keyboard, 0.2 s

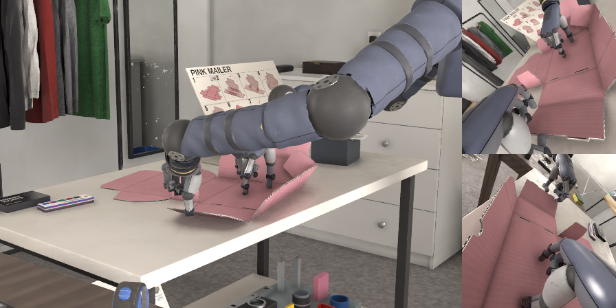R 62 396 1520, -1 100 0, -70 -1 -72, 45, tips 16 5 124, 15 87 126, 6 43 75, -10 40 66, -21 39 59. L -81 380 1291, -3 97 23, 7 23 -97, 29, tips 15 -17 107, 16 -77 108, 6 -44 74, -9 -40 66, -21 -39 59. Base. Camera 413, 0 21 98, 100 0 0

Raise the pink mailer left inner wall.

R> x15 index 0 1 1 L> d4 r10 w8 k5 x4
